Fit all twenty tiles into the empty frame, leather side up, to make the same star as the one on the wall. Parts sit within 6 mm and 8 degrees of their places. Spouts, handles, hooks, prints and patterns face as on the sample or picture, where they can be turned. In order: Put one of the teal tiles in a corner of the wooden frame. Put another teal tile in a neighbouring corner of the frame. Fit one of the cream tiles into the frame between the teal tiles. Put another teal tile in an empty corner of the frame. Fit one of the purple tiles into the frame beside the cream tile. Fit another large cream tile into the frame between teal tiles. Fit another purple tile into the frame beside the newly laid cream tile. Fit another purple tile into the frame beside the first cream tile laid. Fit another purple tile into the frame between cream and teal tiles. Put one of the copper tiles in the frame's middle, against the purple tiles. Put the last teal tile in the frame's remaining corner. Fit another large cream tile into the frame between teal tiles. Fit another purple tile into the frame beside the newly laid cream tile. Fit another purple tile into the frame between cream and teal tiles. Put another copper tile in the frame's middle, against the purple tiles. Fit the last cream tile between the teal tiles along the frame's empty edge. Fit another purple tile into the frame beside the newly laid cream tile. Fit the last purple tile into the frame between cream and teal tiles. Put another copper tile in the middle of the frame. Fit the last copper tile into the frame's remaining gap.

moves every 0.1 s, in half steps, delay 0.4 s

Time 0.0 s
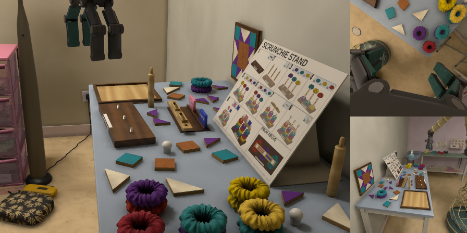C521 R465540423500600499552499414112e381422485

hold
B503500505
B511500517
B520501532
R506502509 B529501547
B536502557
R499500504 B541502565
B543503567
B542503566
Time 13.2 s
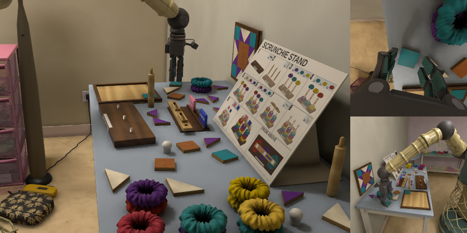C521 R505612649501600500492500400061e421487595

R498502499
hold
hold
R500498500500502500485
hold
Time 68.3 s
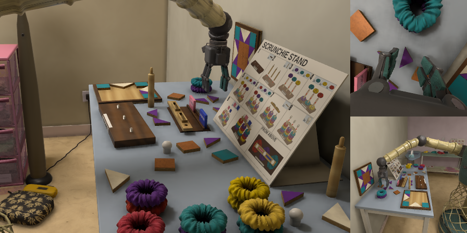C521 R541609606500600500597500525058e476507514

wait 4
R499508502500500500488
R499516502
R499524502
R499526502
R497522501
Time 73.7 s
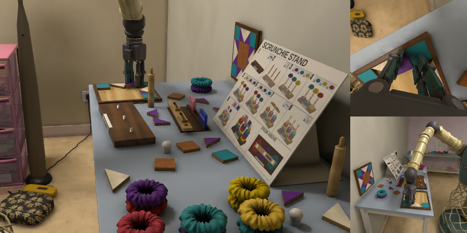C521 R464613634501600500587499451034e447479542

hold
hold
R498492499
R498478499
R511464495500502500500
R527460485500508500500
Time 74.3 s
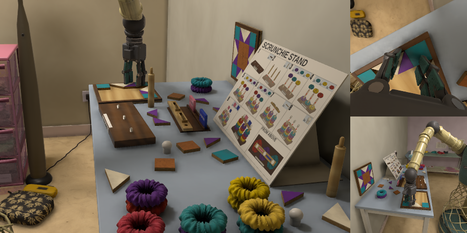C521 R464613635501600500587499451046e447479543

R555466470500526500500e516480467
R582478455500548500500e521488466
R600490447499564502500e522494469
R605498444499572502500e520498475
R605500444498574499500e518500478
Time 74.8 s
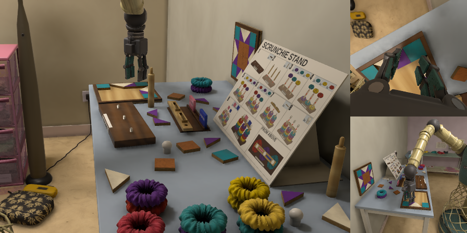C521 R468606632501600501584499446046e448474537

R605500444498574499500
R605500444500574500500
R606500442501574498500
R603500442499572497500
R599500445498570499500e521522488
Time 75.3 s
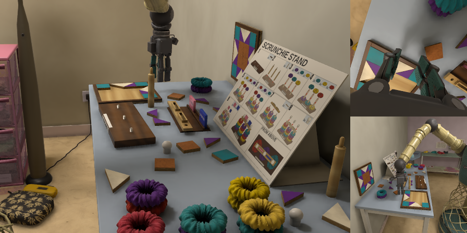C521 R493604619501600500542500409046e453473531

R588506454500558500500e524528487
R571516464500540500500e521530490
R543522476498522499500e515526496
R518522491e507518500
R503516499
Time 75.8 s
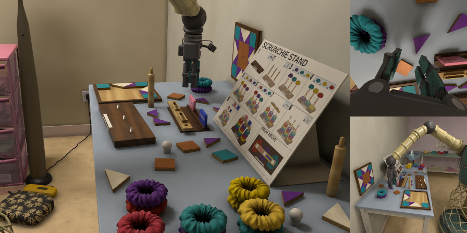C521 R524604601500600500468500405046e459479526

R499506502
R498500499501500498500
hold
hold
R499508502
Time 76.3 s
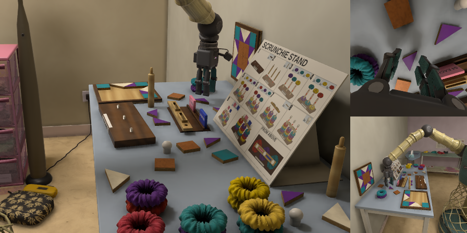C521 R532609597501600499454500411046e462484526

R499518502
R500524500
R500526500500502500500
R500524500
R500516500
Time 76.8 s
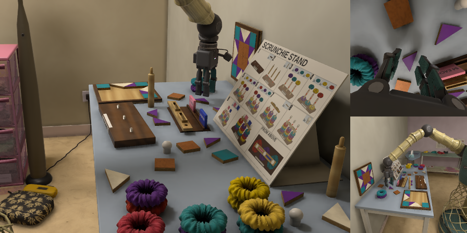C521 R532610597501600500454500411046e462484526

hold
hold
hold
hold
R500500500500500500486
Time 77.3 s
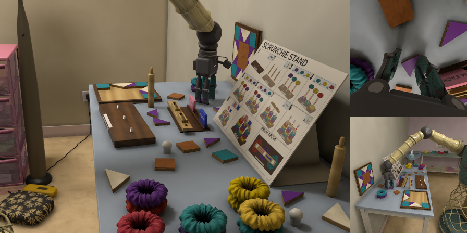C521 R532616597501600500454500411046e463488527

hold
hold
R497500501500500500496
hold
R500500500
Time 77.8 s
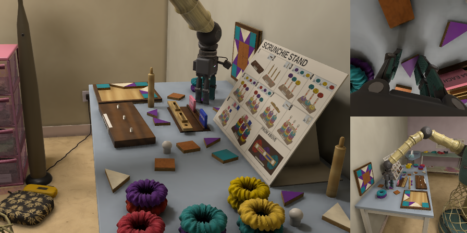C521 R532616597501600500454500411034e463487527

R500498500
R500486500
R497470501500498500500
R488452506500492500500
R474446513500484500500
R446458528500464500500
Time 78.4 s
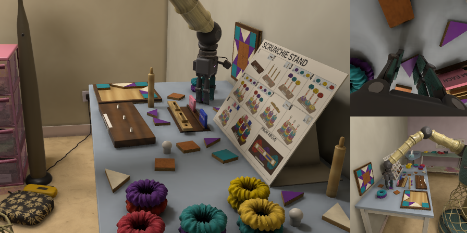C521 R532616597501600500454500411034e463487527

R417476542499442502500
R405490549497430501500e481476506
R404496550500428500500e487482505
R403498549502428501500e487486508
R403498549500426500500e488490511
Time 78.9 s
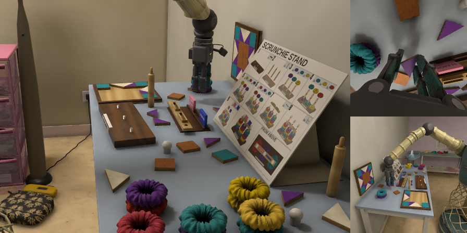C521 R523604601501600500473501404034e458477526

R401500551500426500500
R400500553499428502500
R403502549499428502500
R409506547502434501500
R428516538502452501500
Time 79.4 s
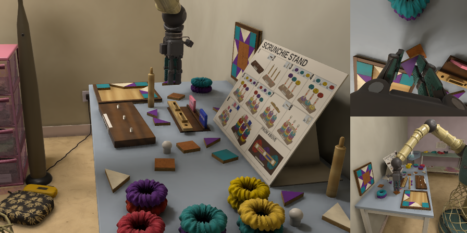C521 R496603615502600500542499409034e453472530

R447524527499470502500
R473526515499484502500e504522512
R492522504
R501512498
hold
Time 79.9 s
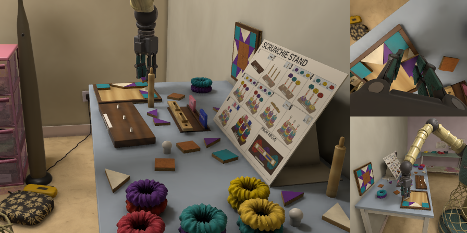C521 R473606628501600500585499447034e449475536

hold
R500504500
R500510500
R500514500
R500514500
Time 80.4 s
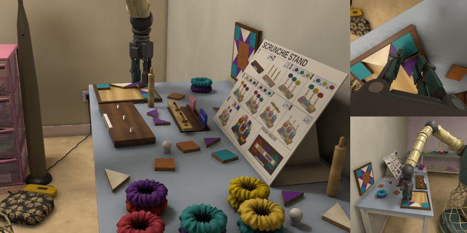C521 R471610629501600500587499451034e451477537

R503508499
R503504502
R502500504
R501500503
hold
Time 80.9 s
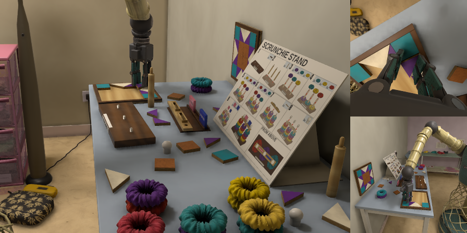C521 R471613629501600499587499451034e451479538

hold
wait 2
R500500500500500500510
R500500500500500500509
hold
hold
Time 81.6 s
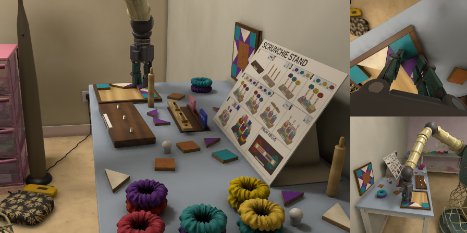C521 R472613630501600500587499451034e451479538

R500490500
R500478500
R496466488500498500500
R491458467500496500500
R484460435500492500500
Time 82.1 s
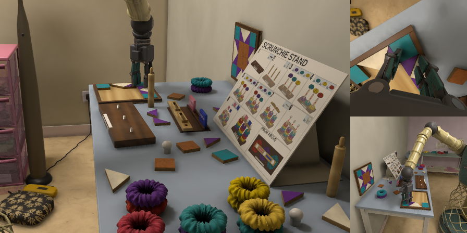C521 R472613630501600499587499451043e451480538

R478468405500486500500e510438426
R474478387500480500500e513440414
R471484380500476500500
R473486377499476502500
R479488376499476502500
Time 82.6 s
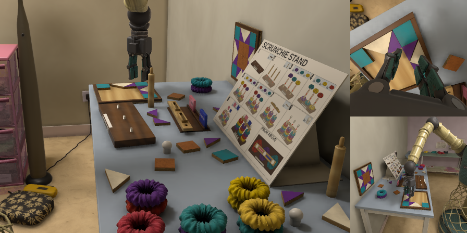C521 R469603616501600500590499457043e451466527

R493488376499476502500e516464404
R513488375497476501500e523474397
R540490389497476501500e530490394
R570494412499476502500e539512398
R586502435499478502500e543528413
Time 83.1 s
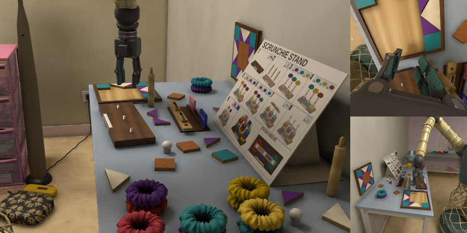C521 R463599582501600501598499478043e453452502

R587512451497482501500e540536435
R564528467498486499500e533538467
R536546483498492499500e526534498
R515550493498496499500
R503538499
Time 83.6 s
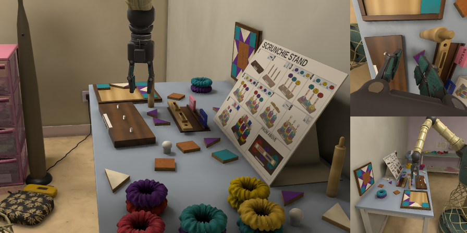C521 R481599560500600500600500499043e463455477

R500520500
R500506500501500498500
R498500503
hold
hold
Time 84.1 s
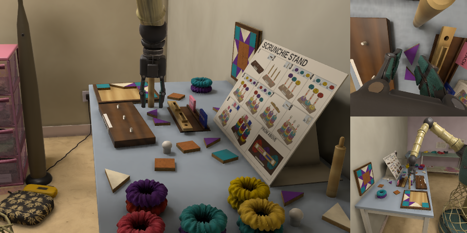C521 R486609557500600499600500504043e467461478

R500508500
R501516498
R500524500
R500528500
R498524499
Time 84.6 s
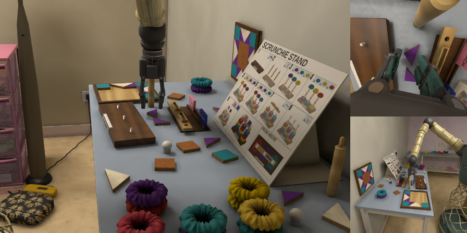C521 R485609557501600500600499504043e467462479

R498514499
R500506500
hold
hold
hold
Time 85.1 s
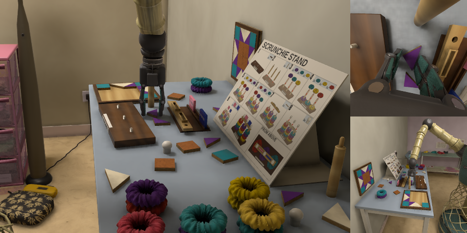C521 R485616557501600500600499504043e469465483

R499498502500500500489
hold
hold
R498500499500500500496
R498492499
R500478500e500494483
